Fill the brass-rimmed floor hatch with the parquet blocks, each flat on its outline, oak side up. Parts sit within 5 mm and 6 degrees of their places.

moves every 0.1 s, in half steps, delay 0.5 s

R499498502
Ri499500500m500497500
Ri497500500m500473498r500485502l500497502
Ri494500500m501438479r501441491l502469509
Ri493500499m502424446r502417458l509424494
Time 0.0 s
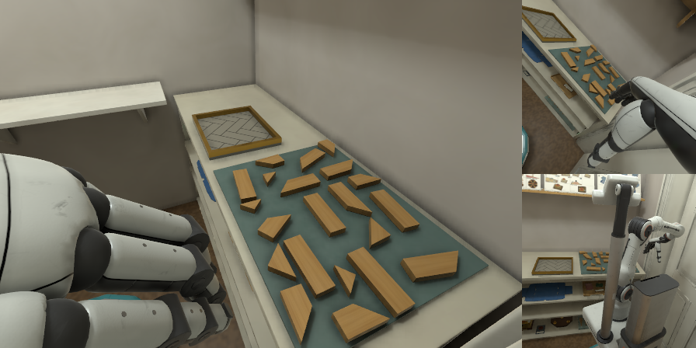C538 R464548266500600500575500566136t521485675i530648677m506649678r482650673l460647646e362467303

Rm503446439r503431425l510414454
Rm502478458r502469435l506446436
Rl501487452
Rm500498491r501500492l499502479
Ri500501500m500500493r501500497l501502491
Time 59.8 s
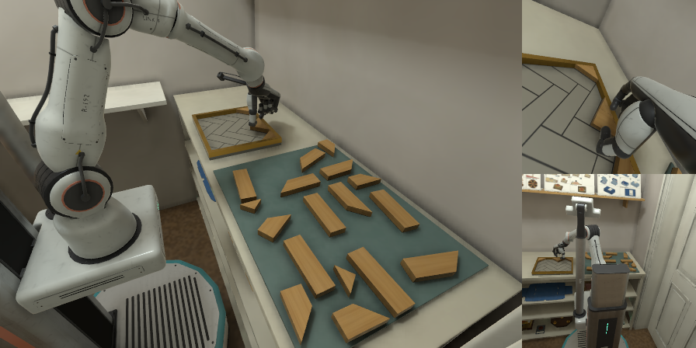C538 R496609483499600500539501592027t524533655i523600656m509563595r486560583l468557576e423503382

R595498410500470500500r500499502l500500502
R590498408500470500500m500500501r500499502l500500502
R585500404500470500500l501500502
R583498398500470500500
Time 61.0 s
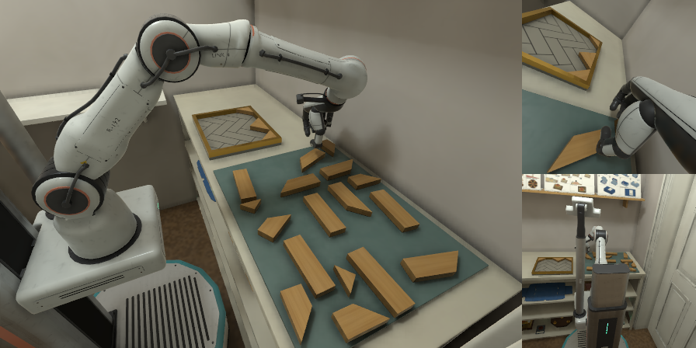C538 R546607433501600501481499598026t524533654i523600656m509562606r486557594l470555584e461525371

R508512477
R501510494
R496508500496500500500
R496504500
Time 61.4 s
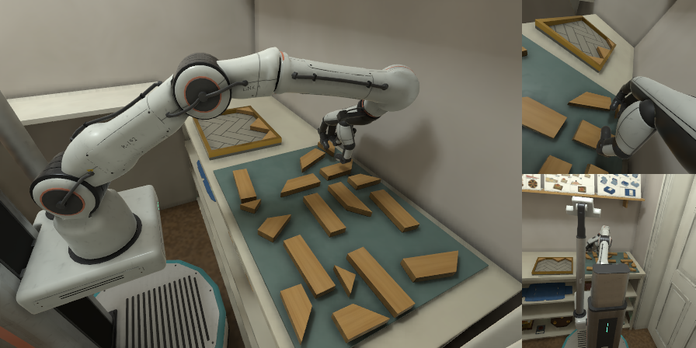C538 R558607410501600502462499592026t524533654i523600656m509562606r486557594l469555584e472540365

hold
hold
hold
hold
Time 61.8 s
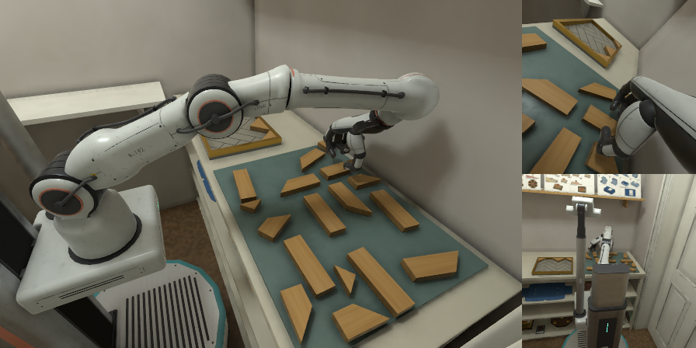C538 R559609407500600501460499592026t524533654i523600656m509562606r486557594l469555584e474544364

hold
R497500501
R497500503
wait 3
R498504499
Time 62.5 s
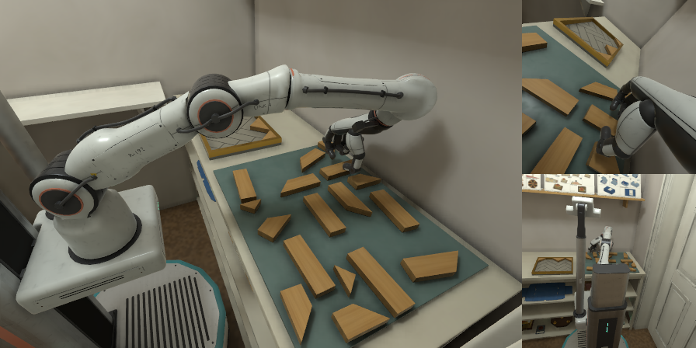C538 R559610407500600499460501592026t524533654i523600656m509562606r486557594l469555584e474544365

R496510498
R497516497502500501500
R497518497
R496516498
R497510501
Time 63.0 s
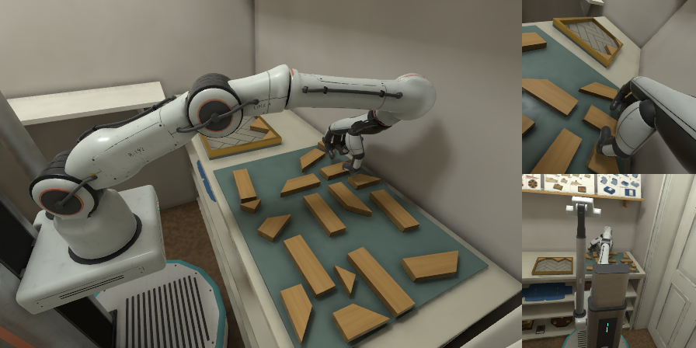C538 R559610407500600499460501591026t524533654i523600656m509562606r486557594l469555584e474543365

R498504499
hold
R498500499
hold
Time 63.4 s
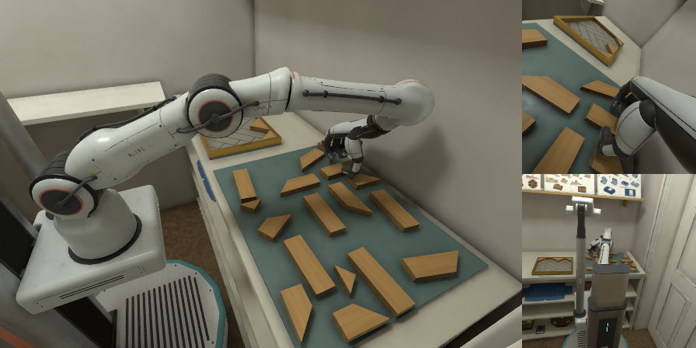C538 R558614407500600500460500591026t524533654i523600656m509562606r486557594l469555584e474544364

Rt500507500i500495500
hold
Ri500495500
Rt500499500i500499500
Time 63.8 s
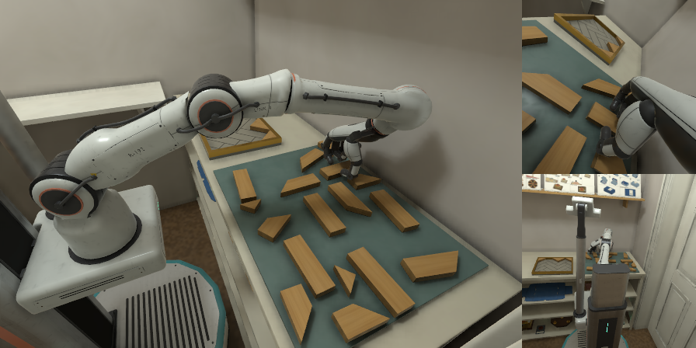C538 R558615407500600500460500591026t524533654i523599656m509562606r486557594l469555584e474544364

Rt500504498i501494497m500500498r500500498l501501498
Rt501509497i502490496m500499495r500500496l501501496
Rr500500496
Rt501511496i502489496m500500495r500500496l501501496
R498496499t501512496i502488496m500500495r500500496l501501497
R498490499t501513496r500500496l500501497
R498480499i502487495m500500496r500501496l500501497
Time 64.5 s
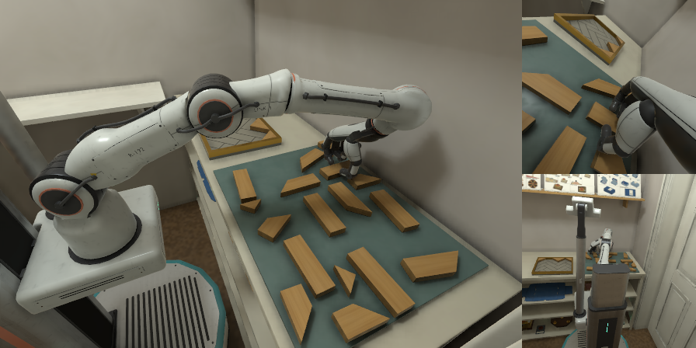C538 R558615407500600500460500592021t524537655i524596656m509562604r486557593l470556583e474544364

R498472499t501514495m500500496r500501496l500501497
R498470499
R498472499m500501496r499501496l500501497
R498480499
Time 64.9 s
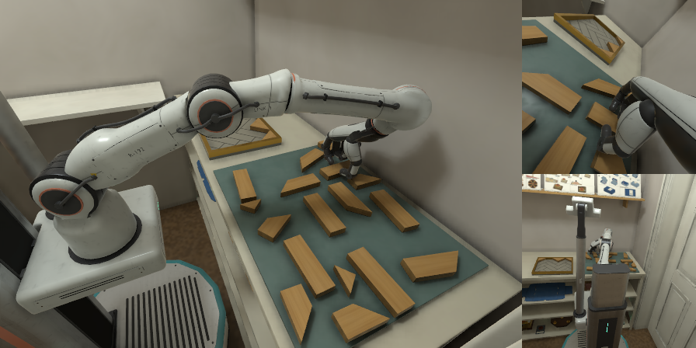C538 R558615407500600500460500591020t524537655i524595657m509561597r486557588l470557578e474544364

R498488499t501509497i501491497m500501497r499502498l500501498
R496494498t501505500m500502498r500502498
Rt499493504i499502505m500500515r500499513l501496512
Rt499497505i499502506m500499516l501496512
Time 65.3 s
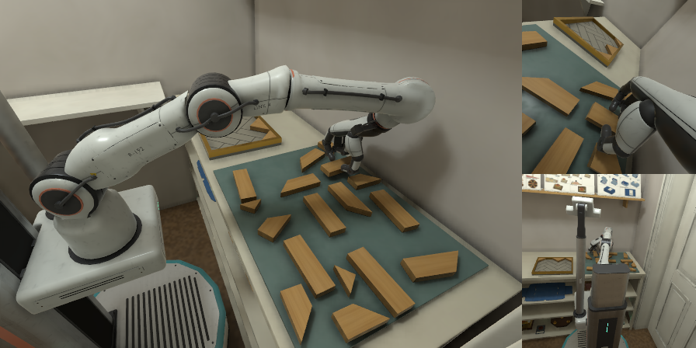C538 R559610407500600500460500592020t524537655i524595657m509561593r486558583l470558575e474543364

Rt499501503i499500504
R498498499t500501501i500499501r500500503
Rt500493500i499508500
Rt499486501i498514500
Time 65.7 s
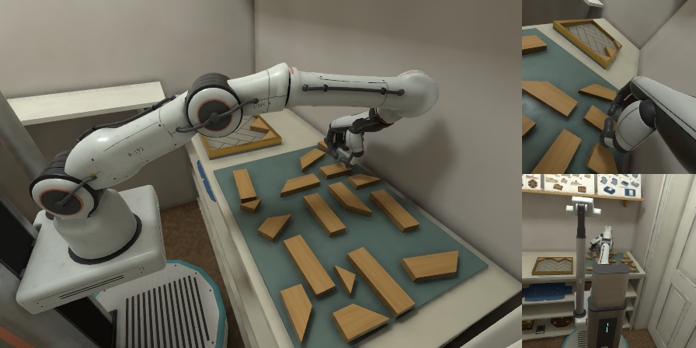C538 R558608407500600500460500592000t525553650i527580651m509563590r486559580l469559573e474543364

Rt499485501i498516499
hold
Rt500495499
Ri500501500
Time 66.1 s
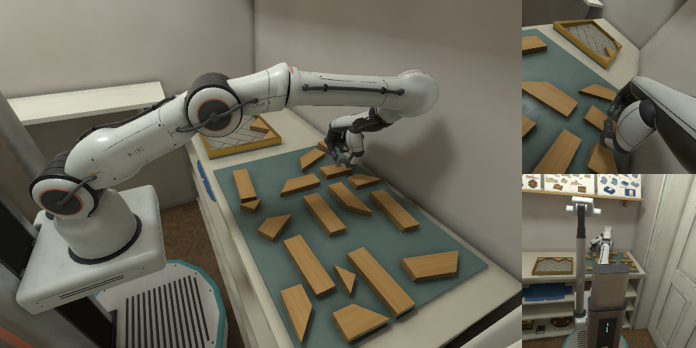C538 R558608407500600500460500591001t524550654i526583657m509561605r486557594l470555585e474543364

hold
hold
R499496497
hold
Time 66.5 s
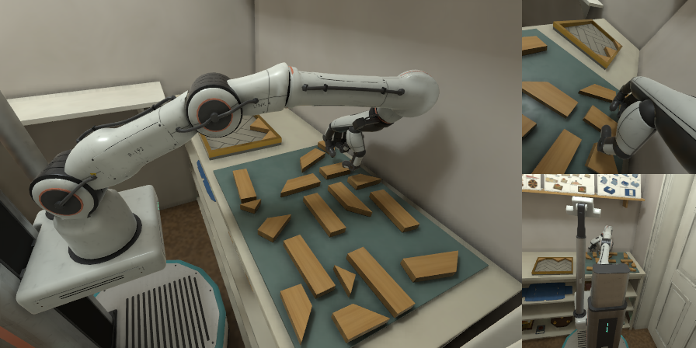C538 R558608407500600500460500592025t523534655i523599656m509562605r486557594l470555585e474543364

R499500497
R499506497
R499510497
R498510499
R498506499
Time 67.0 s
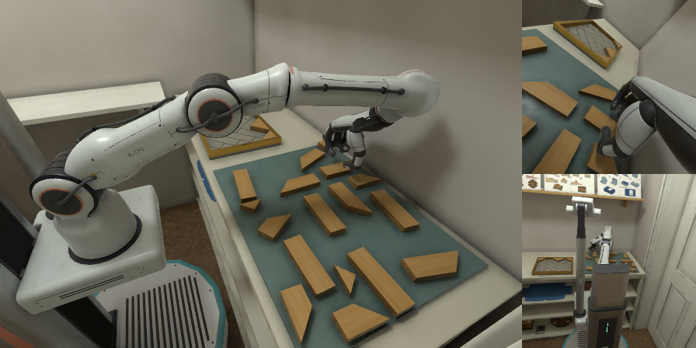C538 R559607406500600500460500592027t523533654i524600656m509562605r486557594l470555585e474543364

R498504499
R498502499
hold
hold
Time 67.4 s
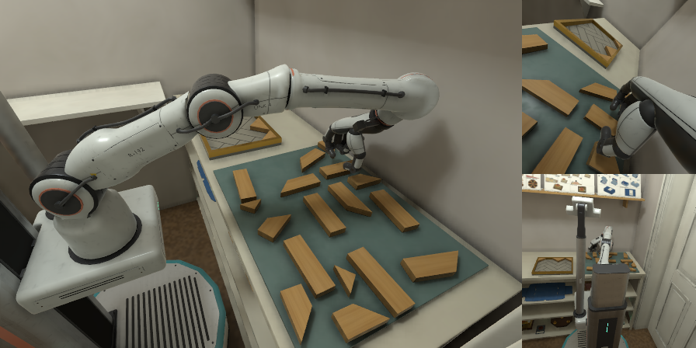C538 R559609406500600500460500592027t523533654i524600656m509562605r486557594l470555585e474544364

R498498499
R497504501500504500500
R496512505498508499500
R495516507498510499500
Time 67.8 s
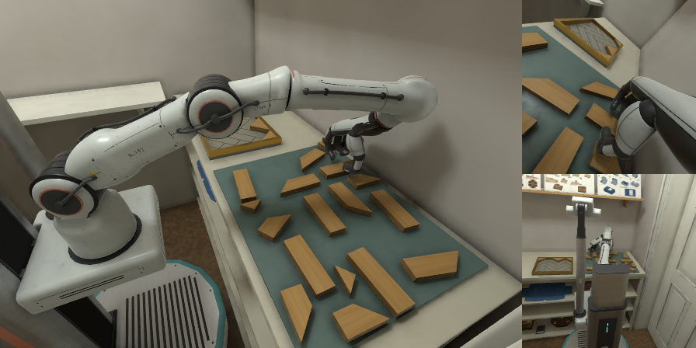C538 R559610406500600500460500592027t523533654i524600656m509562605r486557594l470555585e474544364

R496518505501508498500
R497516501
R498510499501502498500
R500506500
hold
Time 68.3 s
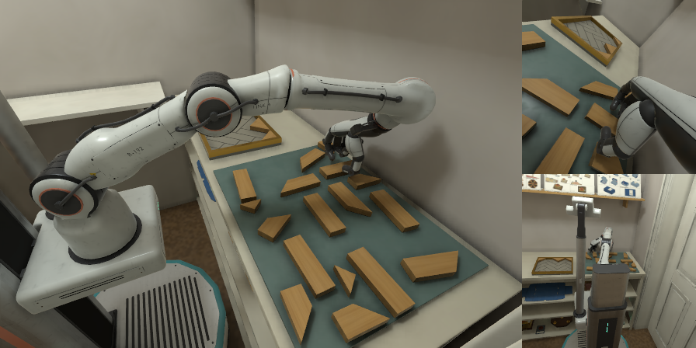C538 R558612407500600499463501593027t523533654i524600656m509562605r486557594l470555585e473541364

R498500499
Rt500505500i500498500
Rt501507500i501495500
hold
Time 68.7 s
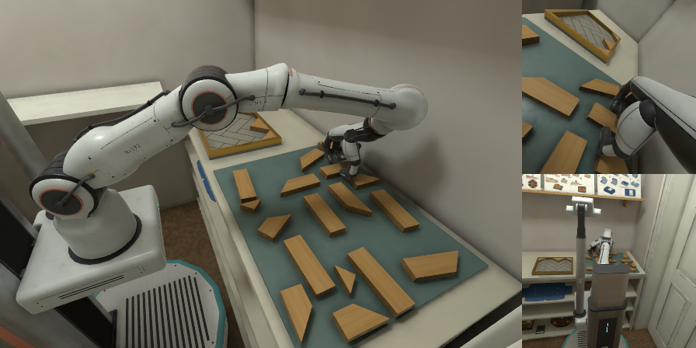C538 R558616407500600500466501594027t523533654i524600656m509562605r486557594l470555585e472540364

Rt500499500i500499500
Rt500502499i500497499m500500499r500500499l500500499
Rm500500497r500500497l500501497
R498498499t500504499i500496499m500500496r500500496
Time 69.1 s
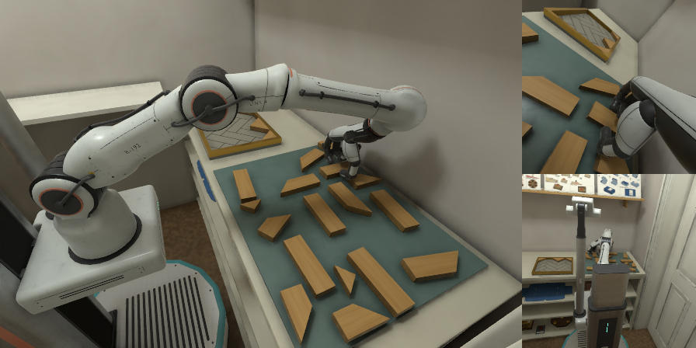C538 R559616407501600500466500594024t524535654i524599656m509562605r486557594l470555585e472540364

R498492499m500500496l501501497
R498486499m500500497r500501498
R498476499r500501498
R498468499t501505499i501495499m500500498l500500499
R498468499
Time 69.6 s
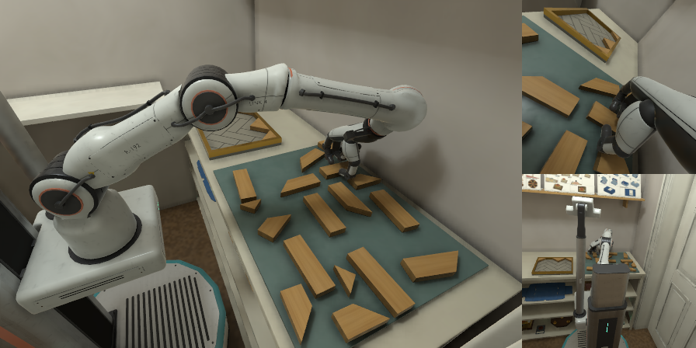C538 R559616407501600500466500594021t524537654i524597656m509562603r486557592l469556583e472540364

R497474501t501506498i501494498m500500498r500500498l500500498
R498482499t500507498i501493497m500500498r500501497
R498488499
Rt500509497i501492497m500501498r500501498l500501498
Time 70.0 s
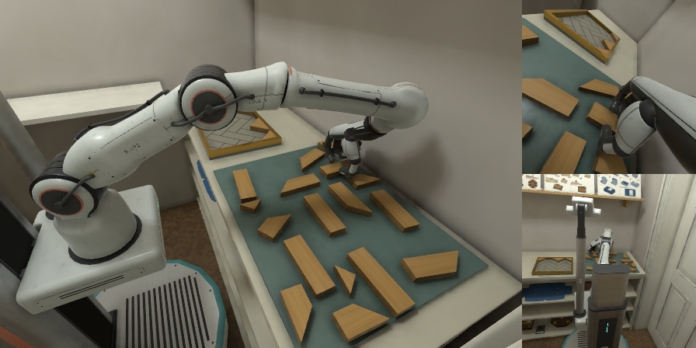C538 R559613407501600500466500594021t524537654i524596656m509562600r486558589l470557581e472539364

hold
Rt501510497i502491497m500501498r499500498l501501498
hold
R498496499t501511496i502489496m500500497r500501498l500500498
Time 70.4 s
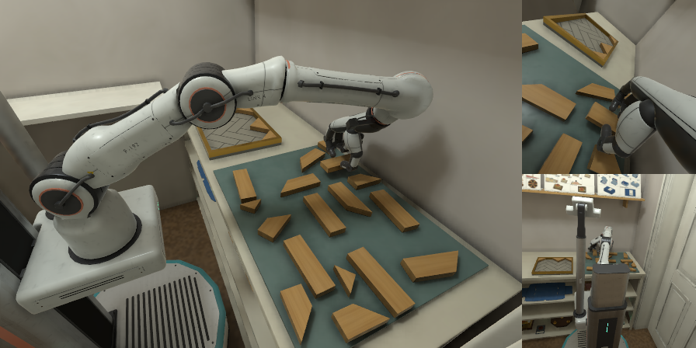C538 R559608407501600500466500594020t524537655i524596657m509562597r486559586l469557579e472538364

R498488499
R493480497t501512496i501488495m500500498r500501498l500501498
R470476489
R444478478t501514495i502487494m500500498r499501498
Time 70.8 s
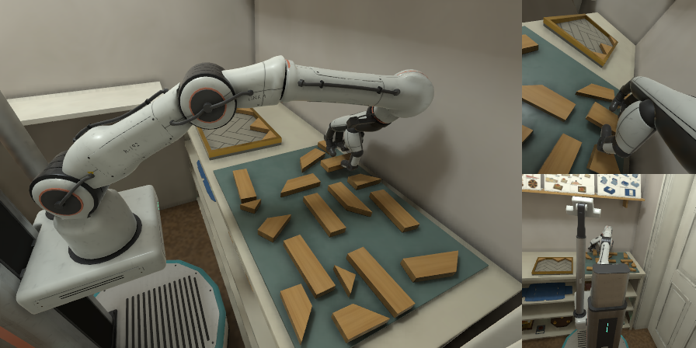C538 R559608407501600500466500594021t524538655i525596657m509563595r486559584l470558576e472539364

R430484470
R434494472
R460498483i502486494m500501498r500501498l500500499
R485498494
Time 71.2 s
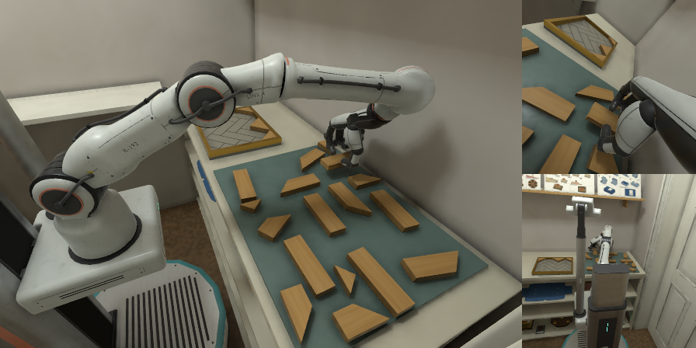C538 R554604406501600500466500594021t524537655i524596657m509563592r486560582l469559574e469534363

hold
hold
B500501500
B501510500
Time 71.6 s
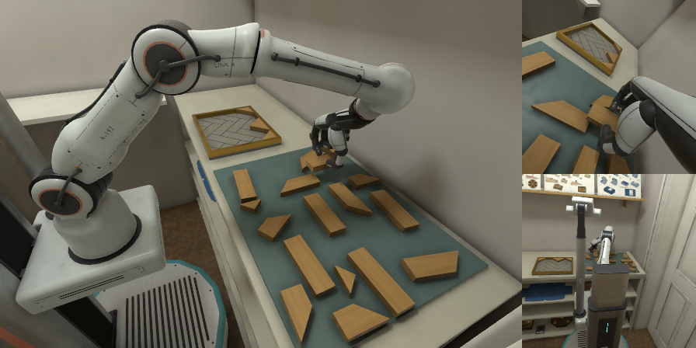C538 R544603401502600500467500594021t524537655i524596657m509563590r485561581l469559574e458520360

B502524500
B503534500
B503535500
B502524500
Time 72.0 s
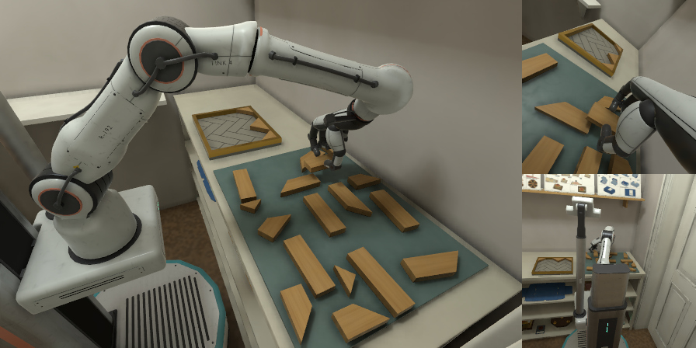C538 R544603401501600500466500594021t524537655i524596657m509564589r486561580l468559573e458520361

hold
hold
hold
hold
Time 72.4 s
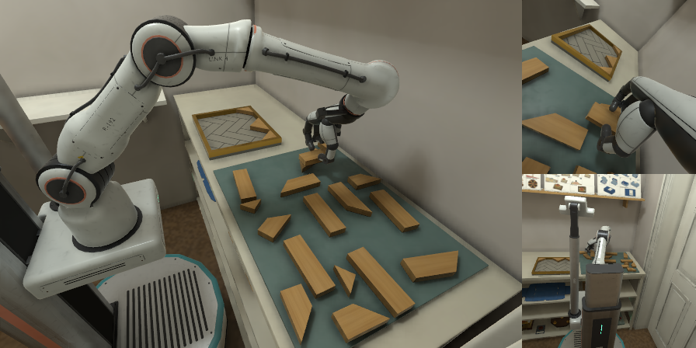C538 R540603414500600500466500594021t524537655i524596657m509564589r486561580l468559573e454520372

hold
hold
hold
R493498517500496500500
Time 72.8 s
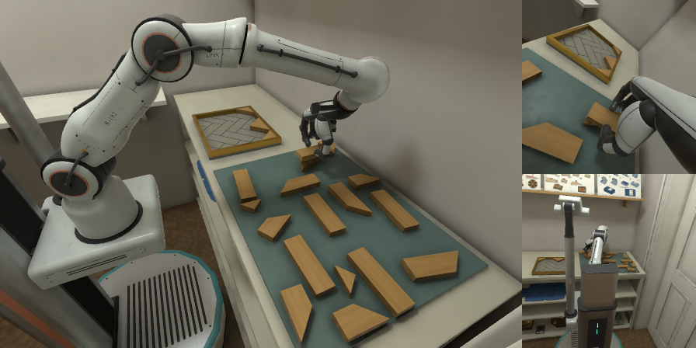C538 R539603415501600500466500594021t524537655i524596657m509564589r486561580l468559573e453520375

R487498536500490500500
R478498560500484500500
R470498581500480500500
R457498599499474502500
R449498609499470502500
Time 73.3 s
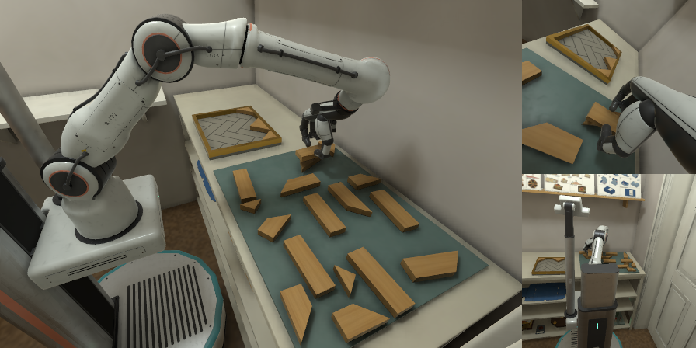C538 R539603416501600500466500594021t524537655i524596657m509564589r486561580l468559573e454520375

R445498607499470502500
R442496606499470502500
R435498605501470503500
R432498602501472503500
